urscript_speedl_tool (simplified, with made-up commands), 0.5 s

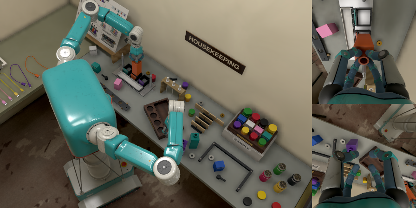R 132 1276 695, 0 100 -1, -41 1 91, 35, tips 0 -24 123, 24 0 123, 0 24 123, -24 0 123. L -70 1366 1262, -1 100 -1, -6 1 100, 15, tips 0 14 123, 14 0 122, 0 -15 123, -14 0 122. Base. Camera 1545, 3 83 56, 100 -4 0

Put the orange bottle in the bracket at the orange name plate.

right: speedl(in_tool([0.000, 0.000, 0.000, 0.00, 0.00, 0.00]), a=5)
right: rq_move(184)
right: set_thumb([0.000, 0.000, 0.000])
right: set_index([0.000, 0.000, 0.000])
right: set_middle([0.000, 0.000, 0.000])
right: set_ring([0.000, 0.000, 0.000])
left: speedl(in_tool([0.003, 0.000, 0.024, -0.02, -0.02, 0.00]), a=5)
left: rq_move(254)
left: set_thumb([0.000, 0.000, 0.000])
left: set_index([0.000, 0.000, 0.000])
left: set_middle([0.000, 0.000, 0.000])
left: set_ring([0.000, 0.000, 0.000])
set_base([0.000, 0.000, 0.000])
